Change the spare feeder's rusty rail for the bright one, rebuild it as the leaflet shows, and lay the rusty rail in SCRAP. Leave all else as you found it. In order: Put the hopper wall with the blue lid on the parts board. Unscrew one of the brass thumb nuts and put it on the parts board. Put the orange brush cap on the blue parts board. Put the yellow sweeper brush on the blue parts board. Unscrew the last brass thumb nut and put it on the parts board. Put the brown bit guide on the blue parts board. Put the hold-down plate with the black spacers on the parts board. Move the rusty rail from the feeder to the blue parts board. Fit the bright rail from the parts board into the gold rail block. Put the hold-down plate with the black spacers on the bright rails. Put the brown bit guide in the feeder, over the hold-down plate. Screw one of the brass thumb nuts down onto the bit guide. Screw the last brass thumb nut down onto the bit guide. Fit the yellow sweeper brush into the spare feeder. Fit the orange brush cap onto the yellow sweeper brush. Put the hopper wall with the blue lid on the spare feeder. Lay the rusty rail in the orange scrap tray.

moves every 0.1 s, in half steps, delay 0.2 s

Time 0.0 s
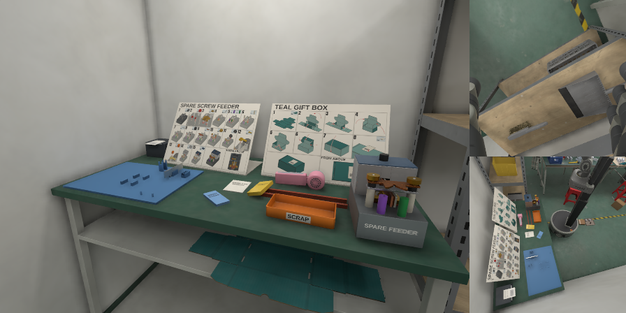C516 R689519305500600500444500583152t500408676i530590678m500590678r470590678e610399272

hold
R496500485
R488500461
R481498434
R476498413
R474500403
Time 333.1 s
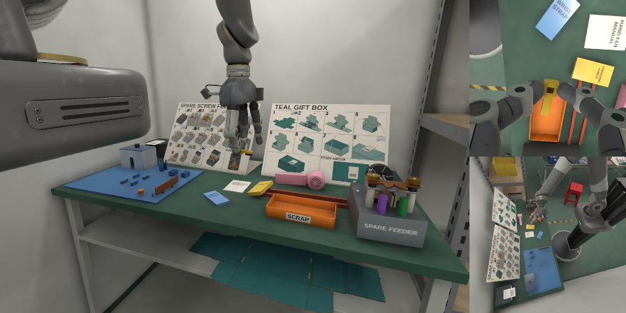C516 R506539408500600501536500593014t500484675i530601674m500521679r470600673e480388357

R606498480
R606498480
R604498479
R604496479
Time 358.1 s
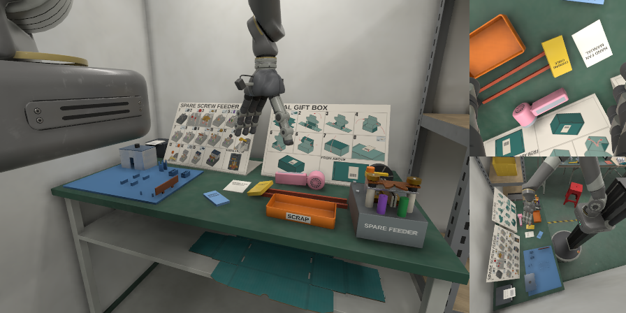C516 R517533428500600500441500581152t500407676i530591678m500591678r470591678e495397359

R409502554500488500500
R410502552500490503500
R409502554501490501500
R409502554500488500500
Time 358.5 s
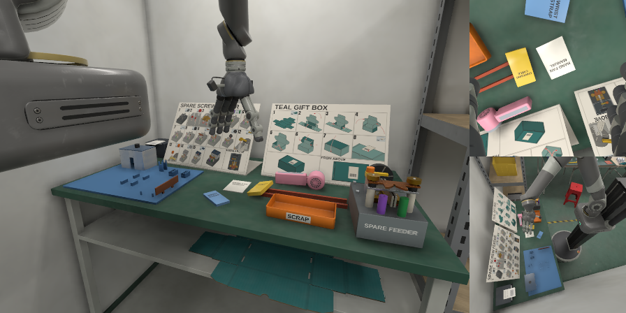C516 R497533440501600500434501575152t500407676i530591678m500591678r470591678e490399368

R409502554500488500500
R410502552501488501500
R410502552501488501500
R410502552500488500500
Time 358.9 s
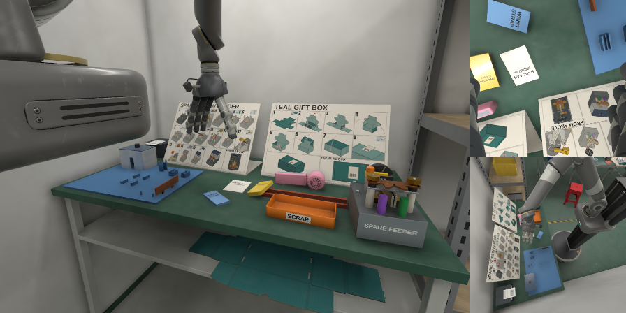C516 R477534452500600500428501569152t500407676i530591678m500591678r470591678e482402378

R407502552500488500500
R409504554501488501500
R410506552501488501500
R412510551503488500500e463536544
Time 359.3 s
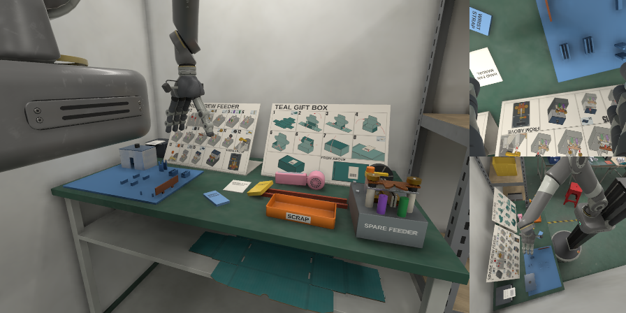C516 R456535464500600499421501562152t500407676i530591678m500591678r470591678e474408388

R412514551503488500500
R413518552500488500500
R413522552500488500500
R412526551503488500500
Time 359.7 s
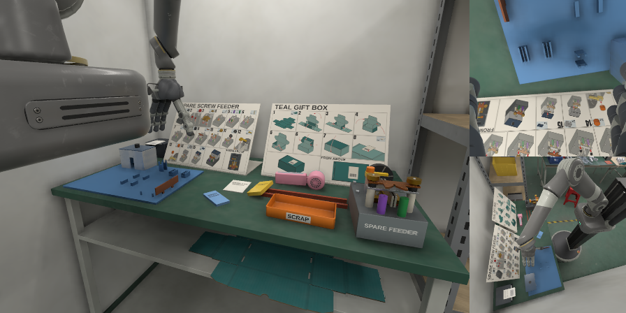C516 R437537476500600500416500554152t500407676i530591678m500591678r470591678e464417399

R413528552503488500500
R413526552501490501500
R415528551501490501500
R417526548503488500500
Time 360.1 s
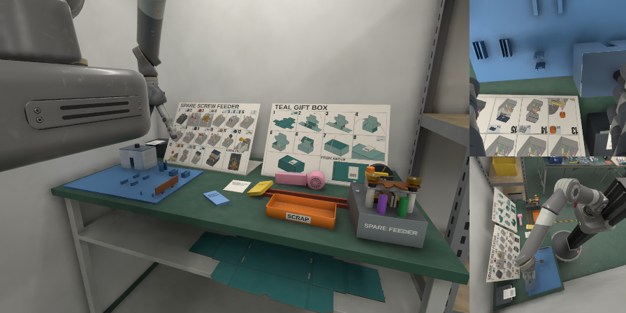C516 R417543488500600499411501546152t500407676i530591678m500591678r470591678e450431409

R423524545503488500500
R441518535503492500500
R461514523503496500500
R482506513501498501500
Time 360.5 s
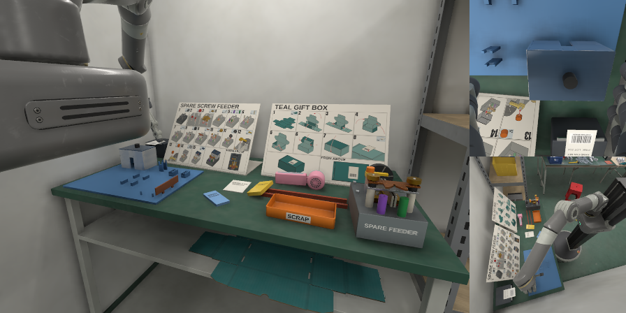C516 R401548498500600499408500540152t500407676i530591678m500591678r470591678e438444413

hold
hold
R501498499
hold
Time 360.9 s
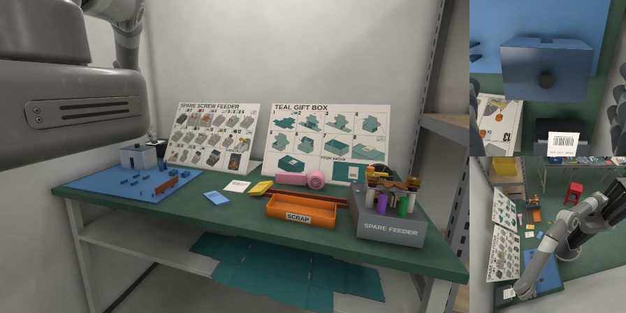C516 R396550501500600500407500538152t500407676i530591678m500591678r470591678e432451414

R500502500t500505500i500495500m500495500r500495500
R501518499t500506500
R503536494r500495500
R503548494t500504500i500496500m500496500r500496500
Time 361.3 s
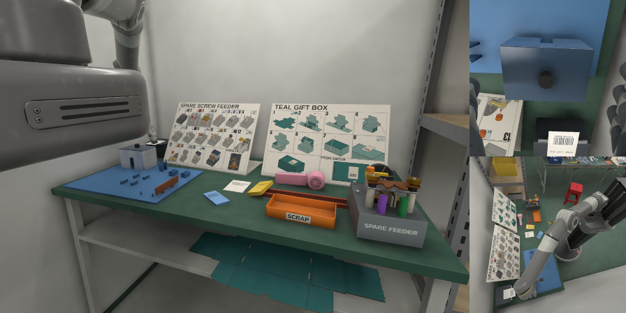C516 R396550501500600500407500538152t500408676i530590678m500590679r470590678e433450414

R500552497t500504500i500496500m500496500r500496500
R499544499i500496500r500496500
R500532500t500500501i500501500m500501500r500501500
R501514501t500503501i500499500m500499500r500499500
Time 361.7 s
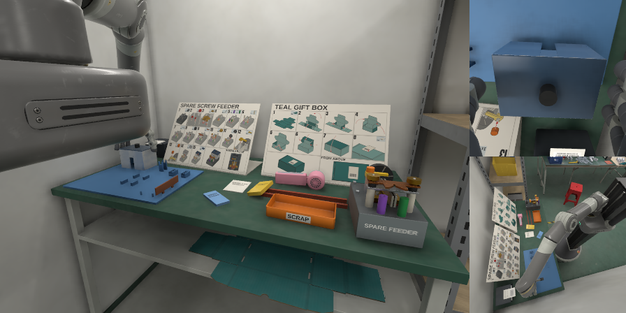C516 R396561500500600499407500538144t500415676i530582679m500582679r470582678e432457415

R501504499t500499500i500501500m500501500r500500499
Rt500503500i500498500m500498500r500497500
Rt500506502i500497501m500497501r500497501
R500500500t500504499i500497499m500497499r500496500
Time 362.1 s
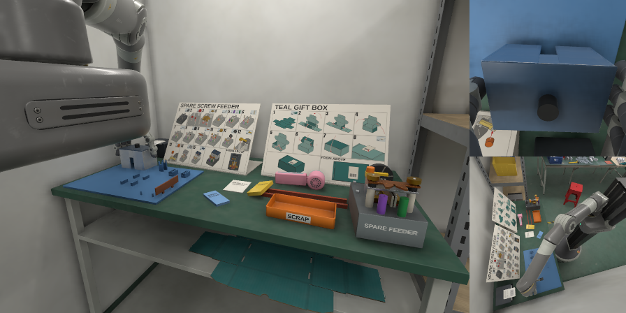C516 R396564500500600500407500538142t500417677i530582679m500582679r470581678e432458415

Ri500497499m500497499r500496500
Ri500498499m500498499
Rt500501500i500496500m500496500r500496500
Rt500502500i500495500m500495500r500496500
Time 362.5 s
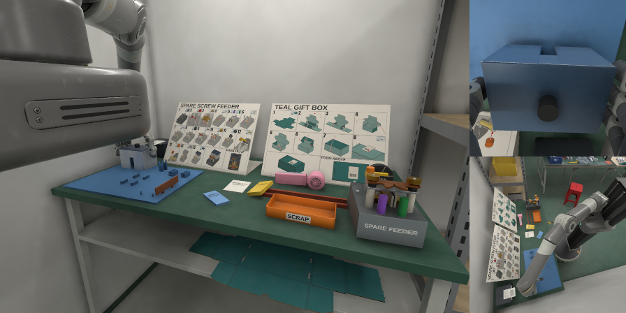C516 R396564500500600500407500538134t500421676i530578678m500578678r470576678e432458415

Rt500503500i500495500m500495500r500496500
Rt500504500i500495500m500495500r500496500
Ri500495500m500495500r500496500
Rt500503500i500495500m500495500r500496500
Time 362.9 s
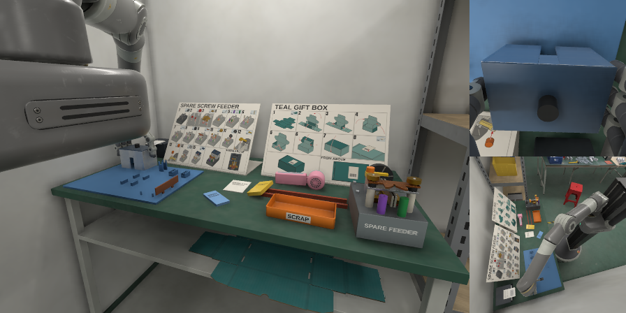C516 R396564500500600500407500538126t500424676i530572678m500573678r470572678e432458415

Rt500503500i500495500m500495500r500501500
Rt500504500i500499500m500500501r500501500
Rt500502500i500498500m500498500r500498500
Rt500508502i500495501m500495501r500494501
Rt500514502i500491501m500490501r500491501
R500496500t500515502i500491501
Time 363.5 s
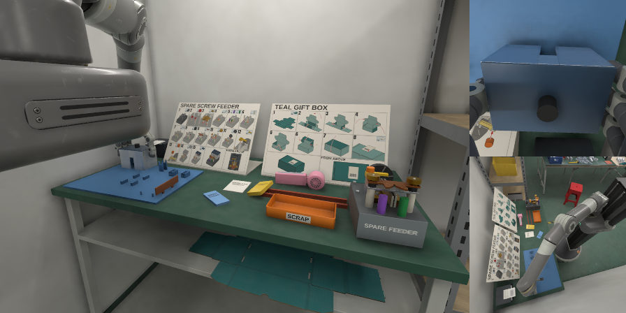C516 R396564500500600500407500538120t500427676i530569678m500569678r470570678e432458415

R500484500t500516501i500490501m500490501r500491501
R500464500
R500440500e514464494
R503424497
R517420494
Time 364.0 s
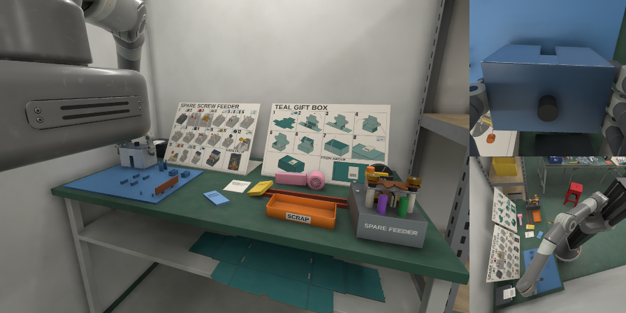C516 R396559500500600500407500538118t500428676i530569678m500569678r470569678e433454415

R532424487
R555440478
R575458472
R589470466
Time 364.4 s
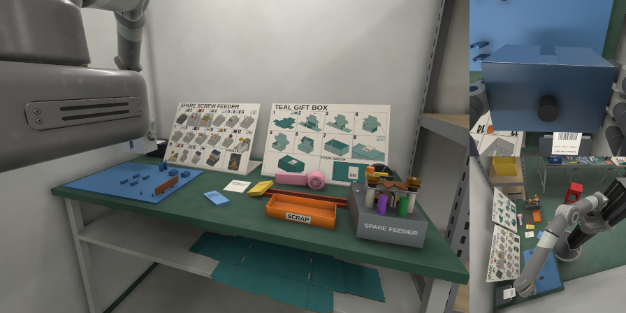C516 R401543498500600501407500538118t500428676i530569678m500569678r470569678e441439412

R593476462
R597478460
R598478462
R597480463e564460465
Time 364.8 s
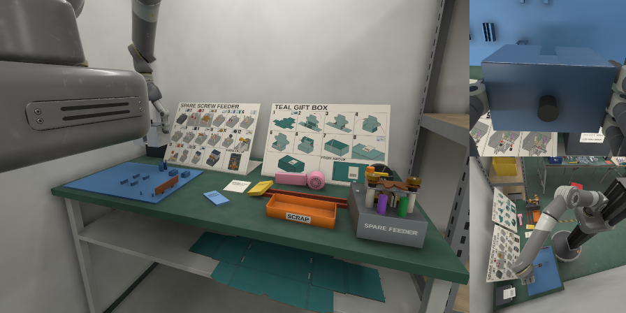C516 R420537490500600501407499538118t500428676i530569678m500569678r470569678e456425405

R596480462e563464464
R597480460499500499500
R597480460
R597484457
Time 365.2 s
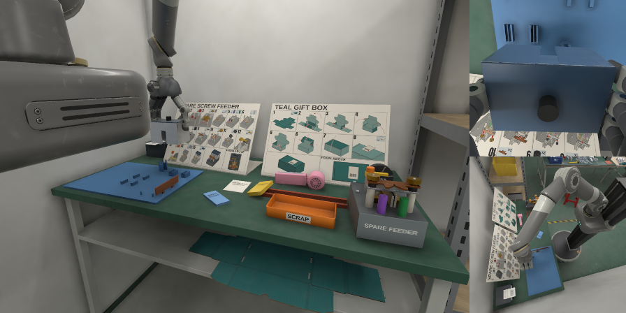C516 R439533482500600500407499538118t500428676i530569678m500569678r470569678e467418399

R595486456
R593488453
R591488452500498500500
R591492449
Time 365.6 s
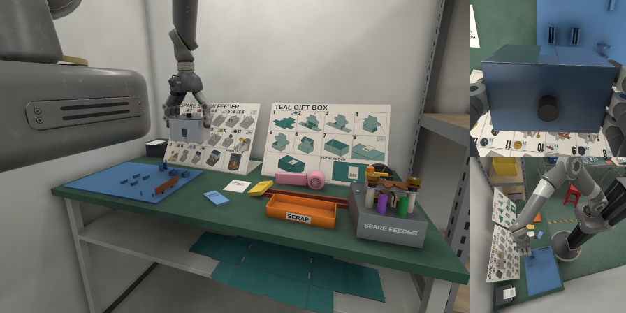C516 R463530472500600500407500538118t500428676i530569678m500569678r470569678e480409386

R591494446
R590494445499500499500e539484454
R590494445499498499500
R590494445
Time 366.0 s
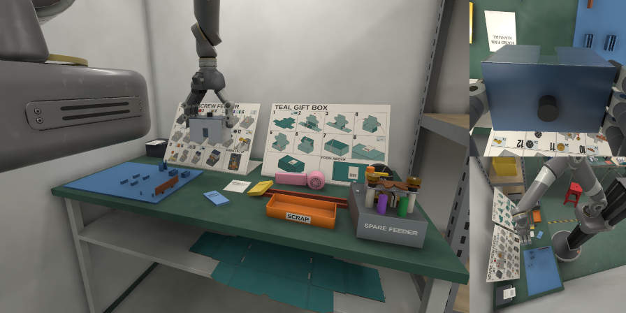C516 R484528460500600501407499537118t500428676i530569678m500569678r470569678e489404375

R591494446
R590496448
R590496448
R590494445499498499500
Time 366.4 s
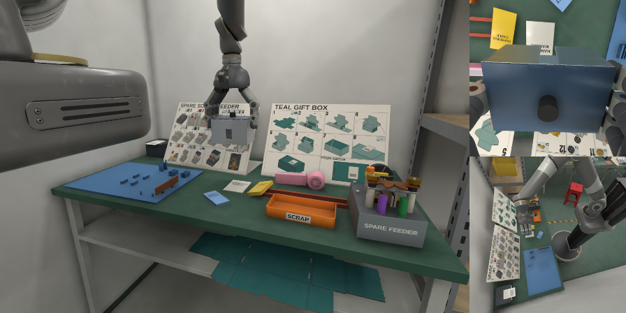C516 R504528447500600501407500536118t500428676i530569678m500569678r470569678e496402365

R590494445
R590496445
R591496446500500500500
R591496446e535508458
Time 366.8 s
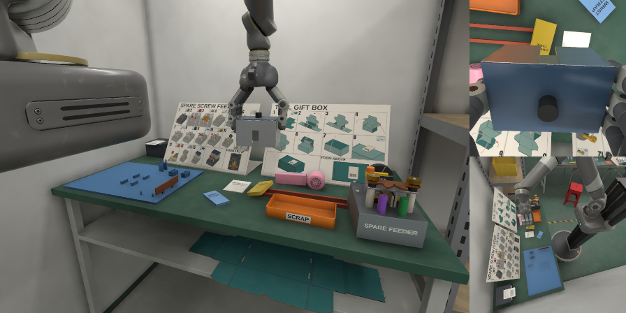C516 R524527435500600500406500535118t500428676i530569678m500569678r470569678e502401356

R590494445
R590494445499498499500
R590496448
R590498450
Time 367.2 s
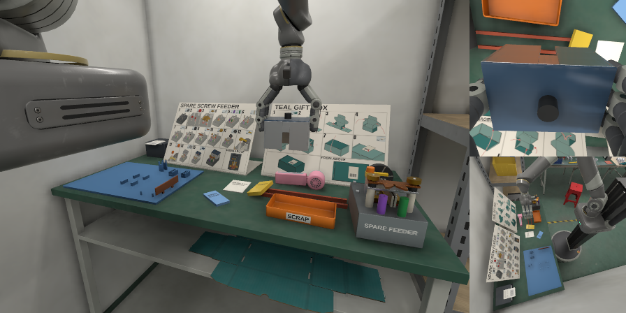C516 R544526422500600500406500534118t500428676i530569678m500569678r470569678e509403347

R591498449
R593496448
R591496449
R593498450
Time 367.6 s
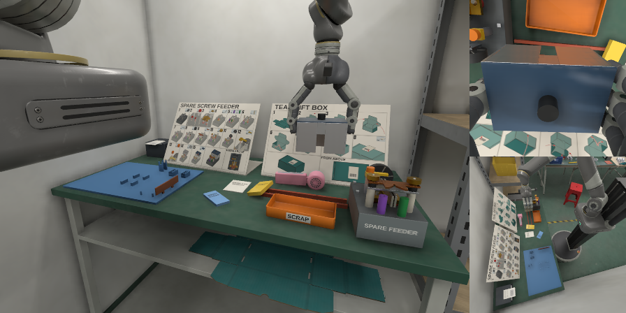C516 R562526412500600500406500533118t500428676i530569678m500569678r470569678e513406343

R591500452
R581504459
R567510465
R546518478
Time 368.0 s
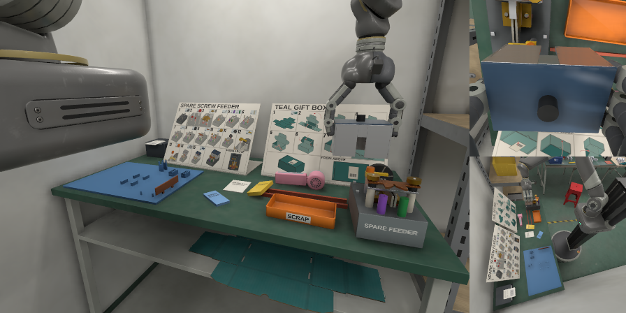C516 R582526401500600500406500533118t500428676i530569678m500569678r470569678e520413338

R527520490
R511512497
hold
hold
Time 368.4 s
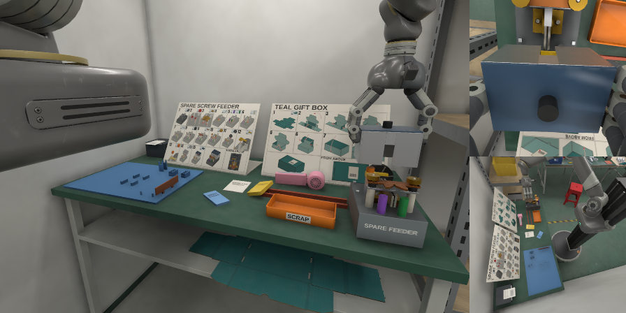C516 R593530395500600500406500533118t500428676i530569678m500569678r470569678e525419337

hold
R499516499501500501500
R499532499501502501500e517524494
R499540499e515526496
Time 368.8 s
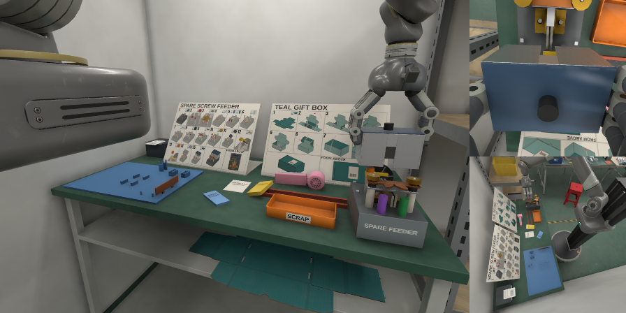C516 R594531395500600500406500533118t500428676i530569678m500569678r470569678e525420337

R499540499e511520503
R499540499500500500500
R500538500
R500532500
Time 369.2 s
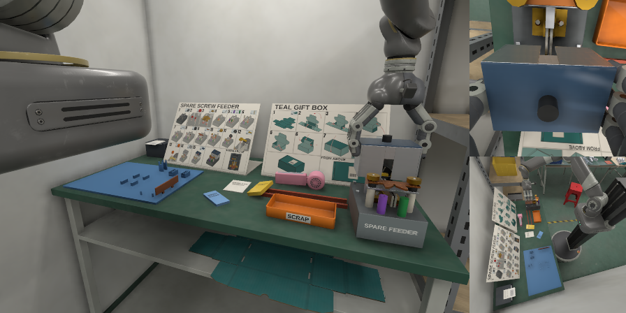C516 R593540395499600500406499534118t500428676i530569678m500569678r470569678e528426337

R499524499
R497516500
R500514500
R500512500
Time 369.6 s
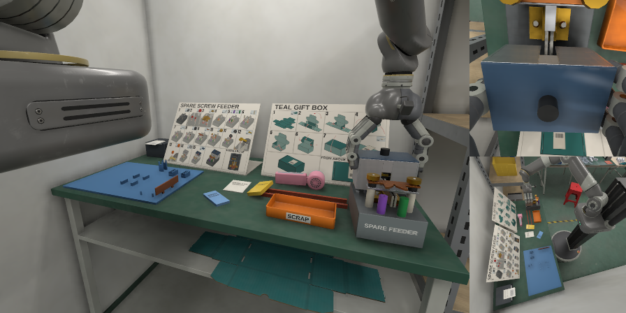C516 R593547395499600500406499535118t500428676i530569678m500569678r470569678e529429338

R500510500
hold
hold
hold
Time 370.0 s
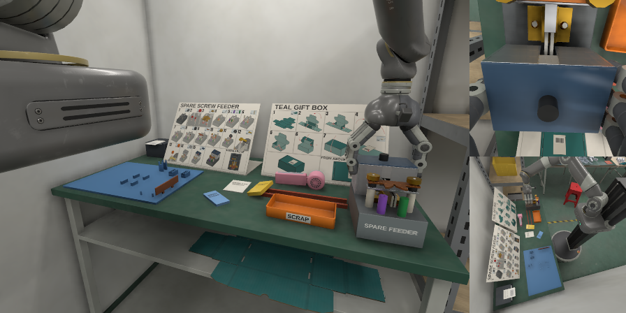C516 R593550395500600500406500534118t500428676i530569678m500569678r470569678e530430338

R500502500t500508501i500495500m500495500r500495500
Rt500499500i500500501m500499500r500499500
Rt500498500i500502500m500502500r500502500
Rt500497500i500503500m500503500r500503500
Rt500497500i500504500m500504500r500504500
Rt500493500i500508500m500507500r500507500
Rt500495500
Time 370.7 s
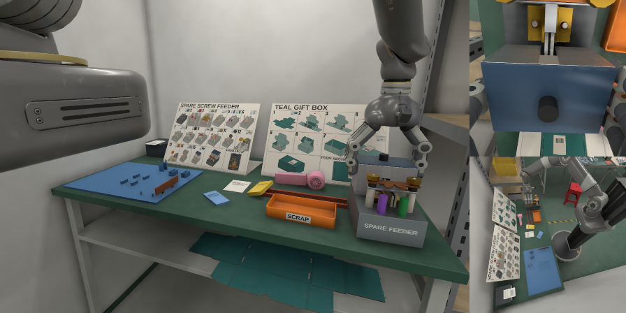C516 R593550395500600500406500534125t500424676i530572678m500572678r470572678e530431338

hold
Rm500502500
hold
hold
hold
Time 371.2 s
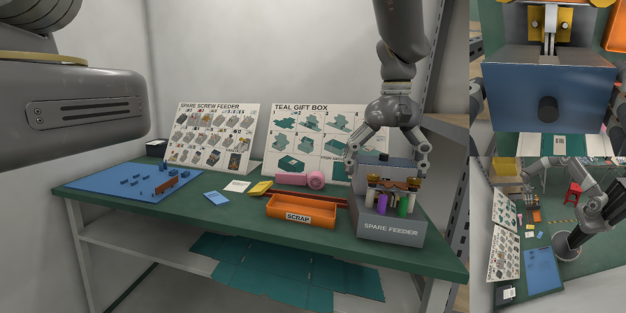C516 R593550395500600500406500534135t500419676i530578678m500578678r470578678e530431338

R500492500
R500476500
R499458499
R499444499
R500444500
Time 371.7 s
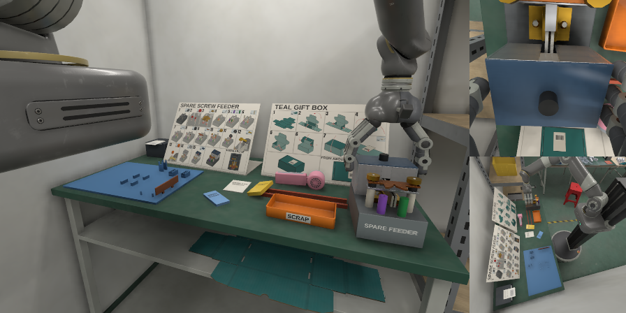C516 R593545395500600500406500534136t500419676i530578678m500578678r470578678e529428338

R500452500
R500470500
R500488500
hold
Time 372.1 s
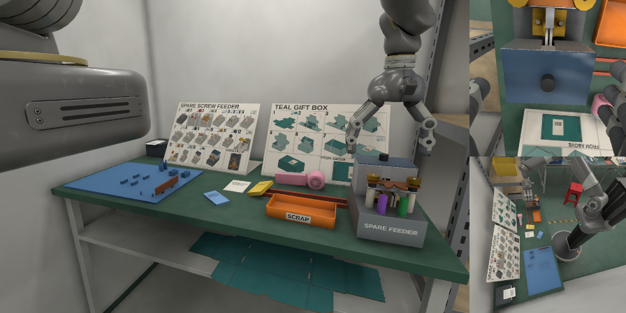C516 R593535395500600500406500534136t500419676i530578678m500578678r470578678e526422337

hold
hold
R493488502t500510500i500492500m500492500r500492500
R482478505t500513500i500488500m500488500r500489500
R459482511t500512500i500488500m500488500r500489500
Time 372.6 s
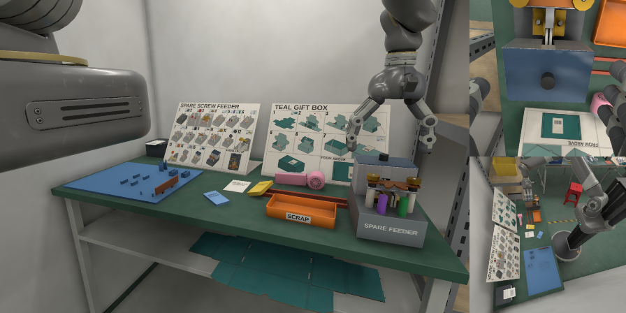C516 R593534395500600500406500534136t500419676i530578678m500578678r470578678e526421337

R435494515t500507500i500488500m500488500r500489500
R424498518t500505500i500488500m500488500r500489500
R420500520t500504500i500488500m500488500r500489500
R418500521t500507500i500488500m500488500r500489500
